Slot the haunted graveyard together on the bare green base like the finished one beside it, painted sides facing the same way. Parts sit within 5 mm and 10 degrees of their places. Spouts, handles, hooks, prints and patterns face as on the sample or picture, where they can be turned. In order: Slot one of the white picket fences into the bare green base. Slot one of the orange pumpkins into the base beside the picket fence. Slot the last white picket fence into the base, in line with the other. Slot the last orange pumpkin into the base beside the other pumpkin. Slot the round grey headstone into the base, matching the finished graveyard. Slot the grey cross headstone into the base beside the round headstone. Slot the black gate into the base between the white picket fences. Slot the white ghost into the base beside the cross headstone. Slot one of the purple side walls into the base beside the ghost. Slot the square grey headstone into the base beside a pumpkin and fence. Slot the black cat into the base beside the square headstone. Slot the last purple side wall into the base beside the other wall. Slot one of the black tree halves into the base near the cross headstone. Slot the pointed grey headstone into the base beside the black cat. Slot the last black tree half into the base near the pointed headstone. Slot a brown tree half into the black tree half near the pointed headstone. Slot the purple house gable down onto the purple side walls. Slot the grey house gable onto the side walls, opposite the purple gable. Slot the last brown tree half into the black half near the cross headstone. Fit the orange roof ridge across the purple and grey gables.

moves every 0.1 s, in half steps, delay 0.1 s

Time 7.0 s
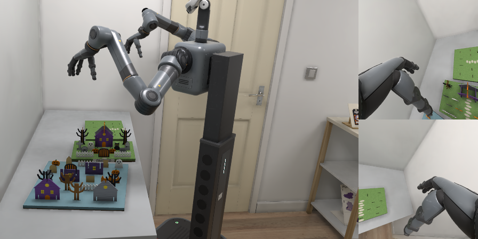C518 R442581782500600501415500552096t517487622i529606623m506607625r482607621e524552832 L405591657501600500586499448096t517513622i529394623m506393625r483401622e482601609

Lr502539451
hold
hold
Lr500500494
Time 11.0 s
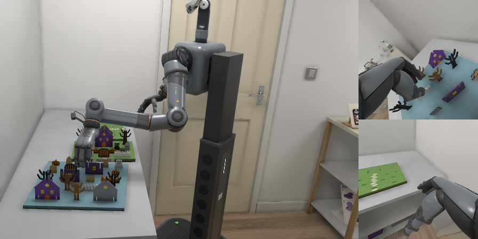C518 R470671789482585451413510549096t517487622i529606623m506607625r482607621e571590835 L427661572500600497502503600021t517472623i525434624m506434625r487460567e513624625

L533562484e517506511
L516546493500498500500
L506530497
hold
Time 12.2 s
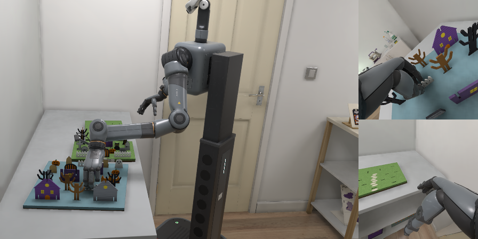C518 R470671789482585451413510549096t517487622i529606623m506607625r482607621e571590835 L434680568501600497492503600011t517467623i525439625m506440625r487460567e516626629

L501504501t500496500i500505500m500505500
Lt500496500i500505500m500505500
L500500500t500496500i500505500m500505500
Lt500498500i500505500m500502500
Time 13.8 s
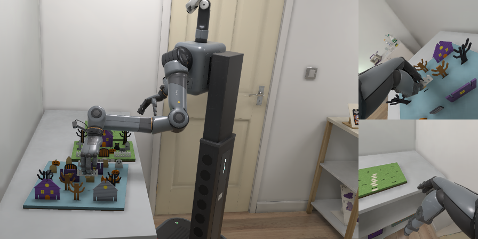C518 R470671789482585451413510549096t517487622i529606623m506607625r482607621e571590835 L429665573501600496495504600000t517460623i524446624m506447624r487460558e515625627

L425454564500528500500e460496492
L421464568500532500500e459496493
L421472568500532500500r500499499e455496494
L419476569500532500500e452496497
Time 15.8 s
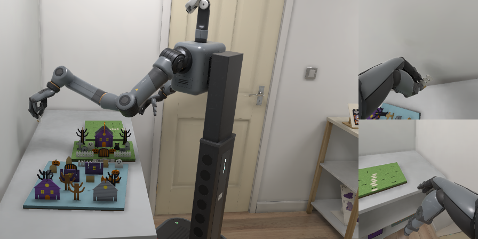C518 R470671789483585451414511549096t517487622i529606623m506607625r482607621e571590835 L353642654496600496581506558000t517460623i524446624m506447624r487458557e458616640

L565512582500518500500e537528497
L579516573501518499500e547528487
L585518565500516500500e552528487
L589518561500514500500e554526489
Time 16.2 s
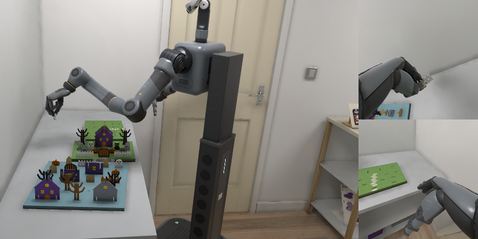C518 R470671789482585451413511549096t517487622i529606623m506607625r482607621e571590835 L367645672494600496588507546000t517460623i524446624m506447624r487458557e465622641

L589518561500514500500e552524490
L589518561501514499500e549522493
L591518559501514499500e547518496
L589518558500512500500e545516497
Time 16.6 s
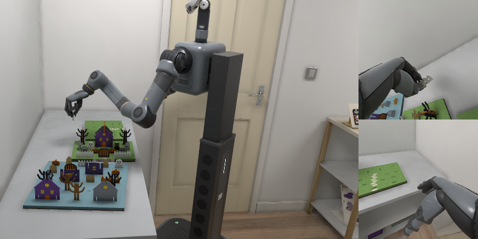C518 R470671789483585451413511549096t517487622i529606623m506607625r482607621e571590835 L386649686493600497593507537000t517460623i524446624m506447624r487458557e477628639

L591520559500510500500e541514501
L589520561500510497500e537514503
L588518559500510497500e534512506
L588520559500510500500e531512508
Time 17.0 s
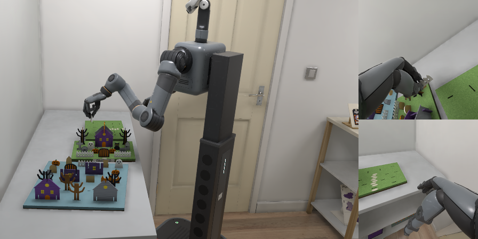C518 R470671789482585451413510549096t517487622i529606623m506607625r482607621e571590835 L406653699493600498595507529000t517460623i524446624m506447624r487458557e486631639

L589522561500508500500e531512511
L588526559500506500500e528512517
L585532559501506499500e527512518
L582542556e528512520
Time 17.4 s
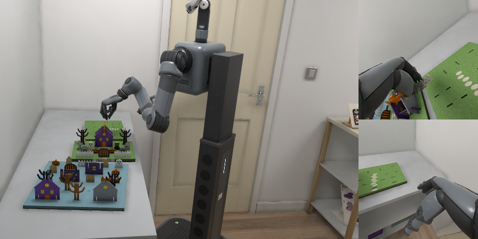C518 R470671789482585451413510549096t517487622i529606623m506607625r482607621e571590835 L425658713492600498597508524000t517460623i524446624m506447624r487458557e493633641

L576548554500504497500e528510520
L561558541e524508516
L542562528500502500500e518506507
L523550514e511502503
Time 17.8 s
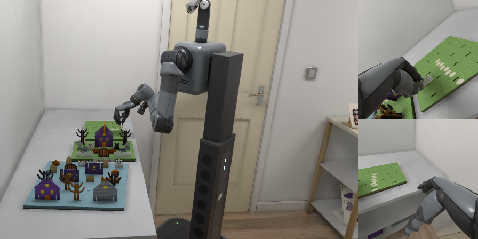C518 R470671789482585451413510549096t517487622i529606623m506607625r482607621e571590835 L440669723493600498597507521000t517460623i524446624m506447624r487458557e498636645

L507534504
L500518500
hold
hold
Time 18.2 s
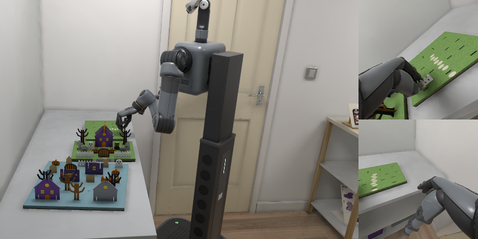C518 R470671789482585451413510549096t517487622i529606623m506607625r482607621e571590835 L442675724493600498597508521000t517460623i524446624m506447624r487458557e500636646

hold
L500502500
L500506500500502500500
L500508500500504500500
L501508499
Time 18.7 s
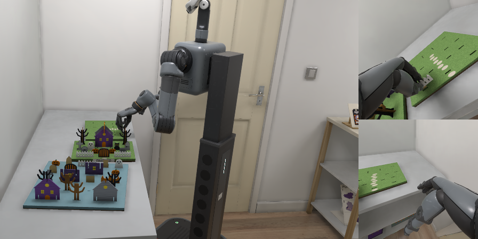C518 R470671789482585451413510549096t517487622i529606623m506607625r482607621e571590835 L442676724493600498598507520000t517460623i524446624m506447624r487458557e500636646

L500510500
L500510500
L500510500
L500512500t504475489i499516493r500499500
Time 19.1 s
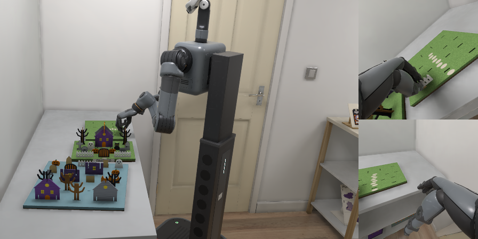C518 R470671789482585451413510549096t517487622i529606623m506607625r482607621e571590835 L442678724493600498598508519000t517460623i524446624m506447624r487458557e500636645

L500512500
L500512500
L500512500
L500508500499500499500
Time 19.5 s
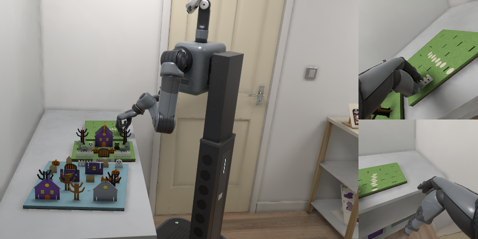C518 R470671789482585451413510549096t517487622i529606623m506607625r482607621e571590835 L442680724493600498598508519000t517460623i524446624m506447624r486457557e500636645

L500506500
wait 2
Lt502487495i499508497m500507497
L500504500t500501500i500501500m500501500
L500502500i500499500m500499500
L500502500t500501500i500498500m500498500
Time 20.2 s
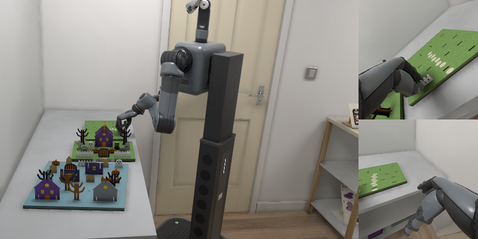C518 R470671789482585451413510549096t517487622i529606623m506607625r482607621e571590835 L442680724493600498598507519000t517461623i524445625m506447625r486457557e500636645

L500500500t500501500i500498500m500498500
L500496500t500502500i500497500m500497500
L500486500t500509500i501492500m500491500r500501504
L499474499t500509500i501492500m500491500r500501505
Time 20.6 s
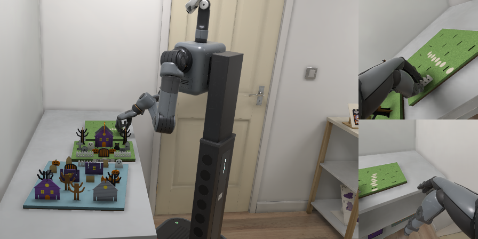C518 R470671789482585451413510549096t517487622i529606623m506607625r482607621e571590835 L442680724493600497598507519003t517463623i524443625m506444625r486457557e500636645

L489456494m500493500r500501505
L475442489i500497500r500501505e482498496
L448446476500496500500r500501504e470496493
L421460463500494500500r500501504
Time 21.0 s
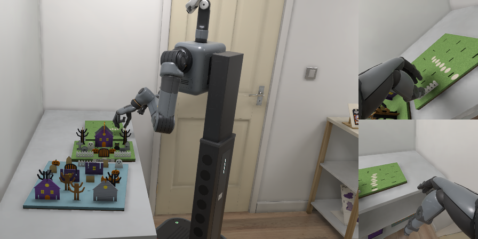C518 R470671789482585451413510549096t517487622i529606623m506607625r482607621e571590835 L439671723493600498598507519020t517472623i525435625m506435625r487459563e499636645

L408476456500492500500
L404486455500488500500
L404492455500484500500
L404494455500484500500e458492506
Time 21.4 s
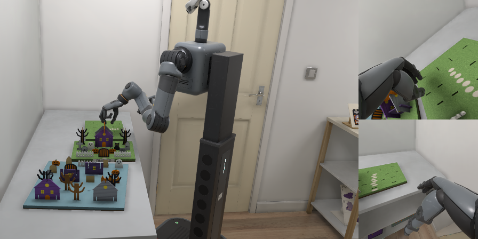C518 R470671789482585451413510549096t517487622i529606623m506607625r482607621e571590835 L421665714494600497596507526021t517472623i525435625m506435625r487460566e492634644

L404496455499482501500e453492507
L404498452499478501500e456492513
L408498448501476501500e459492516
L412498441501476501500e462490513
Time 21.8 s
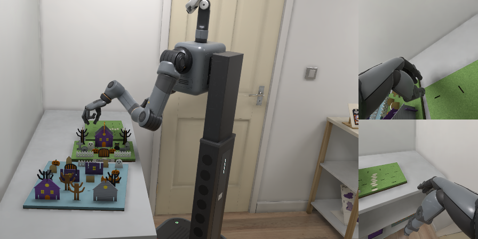C518 R470671789482585451413510549096t517487622i529606623m506607625r482607621e571590835 L402664705494600496593507537021t517472623i525434625m506435625r487460567e482633647

L424498429500472500500e465490507
L433498419500470500500
L446498410500468500500
L462498402500466500500
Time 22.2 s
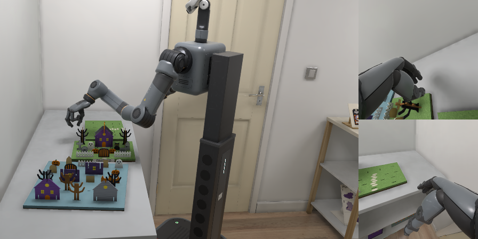C518 R470671789482585451413510549096t517487622i529606623m506607625r482607621e571590835 L383664689496600496582506557021t517472623i525434625m506435625r487460567e475631648

L479498400500464500500
L493498400500464500500e503494480
L503498404500464500500e507494479
L510498408500464500500e508496483
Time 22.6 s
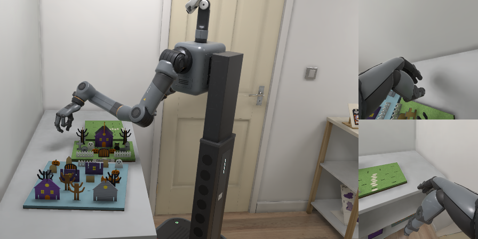C518 R470671789482585451413510549096t517487622i529606623m506607625r482607621e571590835 L377664667498600495564505577021t517472623i525434625m506435625r487460567e473629646

L513500414500464500500
L513500417500462500500
L510500419500462500500
L510502422500464500500
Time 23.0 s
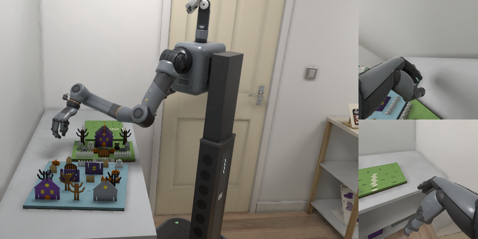C518 R470671789482585451413510549096t517487622i529606623m506607625r482607621e571590835 L380664648499600496540504591021t517472623i525434625m506435625r487460567e475629643

L510504425500464500500
L511506426500464500500
L510510428500464500500
L510518431500464500500
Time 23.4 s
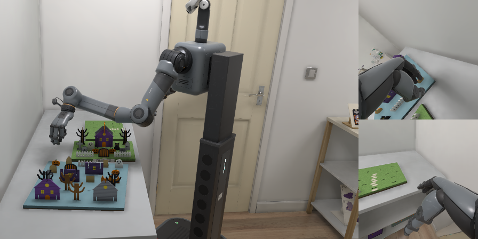C518 R470671789482585451413510549096t517487622i529606623m506607625r482607621e571590835 L382664631500600496514504599021t517472623i525434625m506435625r487460567e474628643

L510532436500474500500e492492492
L507542445500484500500
L504540465
L503530489
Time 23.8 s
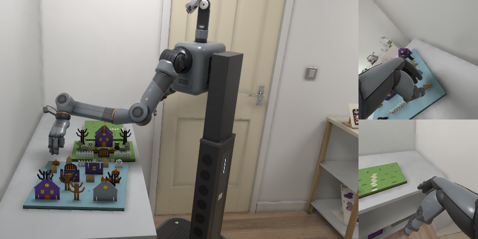C518 R470671789482585451413510549096t517487622i529606623m506607625r482607621e571590835 L384671617501600497494503600021t517472623i525434625m506435625r487460567e472627642

L501516501
hold
L500498500
hold
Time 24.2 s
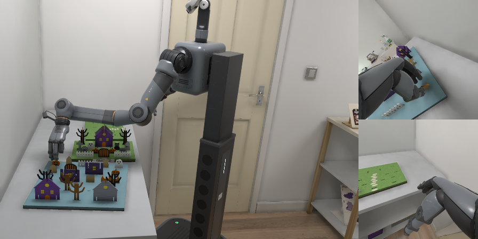C518 R470671789482585451413510549096t517487622i529606623m506607625r482607621e571590835 L384675616501600497493503600021t517472623i525434625m506435625r487460567e473627642

hold
L500500500
L500506500t500496500i500505500m500505500
L501516501499498499500
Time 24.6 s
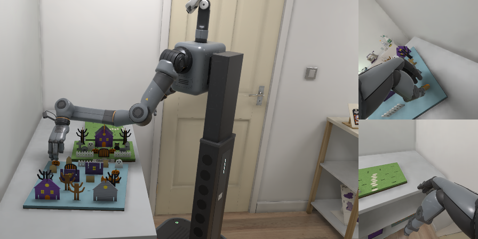C518 R470671789482585451413510549096t517487622i529606623m506607625r482607621e571590835 L384675615501600497493503600021t517472623i525434625m506435625r487460567e473627642

L501522501i499505500m500505500
L500526500499498501500t500497501i499506500m500505500
L500524500t500497500m500505500
L500516500t500496500i499506500m500505500
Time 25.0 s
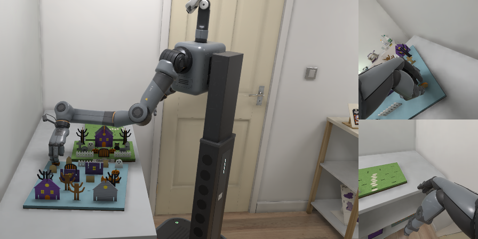C518 R470671789482585451413510549096t517487622i529606623m506607625r482607621e571590835 L384679615501600496492504600011t517468623i525441625m506441625r487460567e472627643

L500508500t500495500i499506500m500505500
Lm500505500
Lt500495500
Lt501494498i500505498m500503498
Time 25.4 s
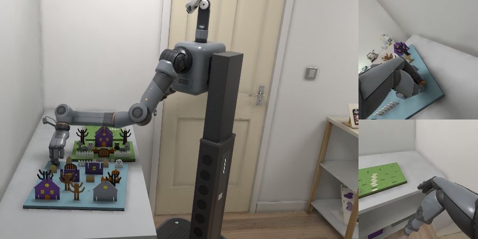C518 R470671789482585451413510549096t517487622i529606623m506607625r482607621e571590835 L384682615501600496492504600001t517464624i524447625m506447625r487460567e472628644

Lt502483493i499510495m500507495r500500497
Lt503473487i499515493m500512492
Lt504472487i499515493m500513493r500500497
Li499516493r500500497
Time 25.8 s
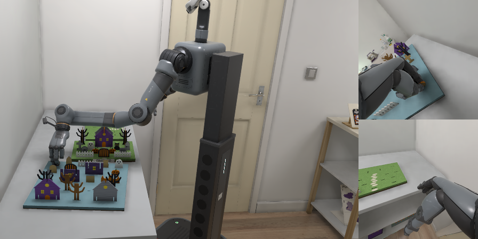C518 R470671789482585451413510549096t517487622i529606623m506607625r482607621e571590835 L384682615501600496492504600000t517462623i524448625m506448624r487459565e472628644

Lr500500497
L500492500r500500497
L500482500r500500497
L497464511500502500500
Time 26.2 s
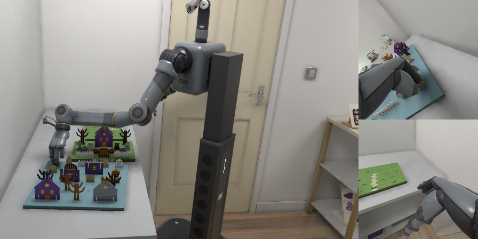C518 R470671789482585451413510549096t517487622i529606623m506607625r482607621e571590835 L385681615501600496492504600000t517461623i524448625m506448624r487459561e472628644

L493446527500506500500r500499497
L490446538500516500500
L489462545500528500500
L489480545499534499500r500499499e514500486
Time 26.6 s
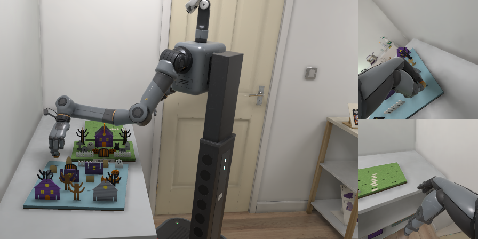C518 R470671789482585451413510549096t517487622i529606623m506607625r482607621e571590835 L383672620500600496498504600000t517462623i524448625m506448624r487459557e473628643

L490488541499538499500
L490490538500538500500
L490492538500538500500
L490492538500538500500
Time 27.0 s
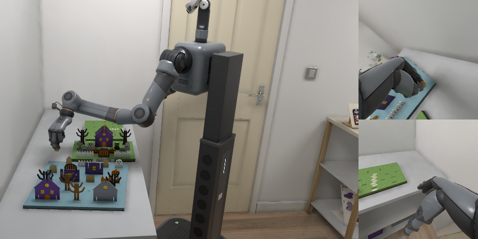C518 R470671789482585451413510549096t517487622i529606623m506607625r482607621e571590835 L381668630500600495525505597000t517462623i524448625m506448624r486458557e476628640

L489494540500538500500
L489496537500538500500
L489498537501538501500
L490498538501538501500e510492479
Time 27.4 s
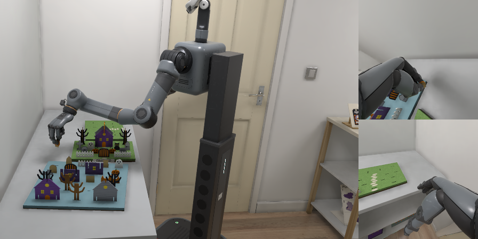C518 R470671789482585451413510549096t517487622i529606623m506607625r482607621e571590835 L378667638499600495551505586000t517462623i524448625m506448624r486458556e479627638

L492498537500538500500
L490498538500538500500
L490498538500538500500
L490498538500538500500
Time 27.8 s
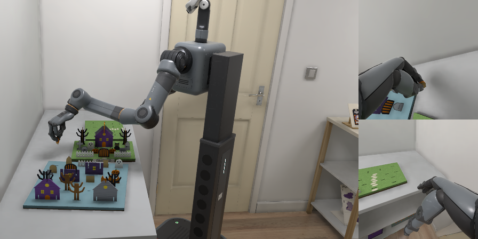C518 R470671789482585451413510549096t517487622i529606623m506607625r482607621e571590835 L376666646497600496574505567000t517462623i524448625m506448624r486458556e481626634

L489498537501538501500
L489496537501538501500
L490498538500538500500
L490498538500538500500
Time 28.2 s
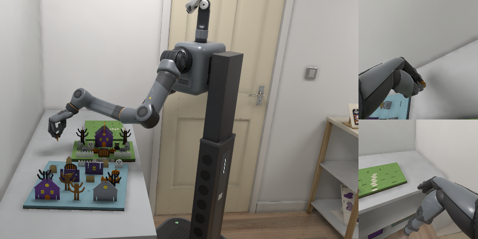C518 R470671789482585451413510549096t517487622i529606623m506607625r482607621e571590835 L374666654496600497588505547000t517462623i524448625m506448624r486458556e481624631

L490498538500538500500
L490498538501538501500e490482482
L493498538501538501500
L494500537500536500500
